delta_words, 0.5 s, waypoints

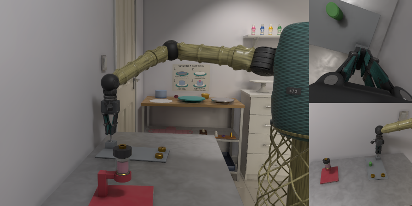R -209 352 1313, 0 100 1, -98 0 18, 13. Camera 448, 0 16 99, 100 -1 0

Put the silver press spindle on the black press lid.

R up 29 tipaway 0 close 5
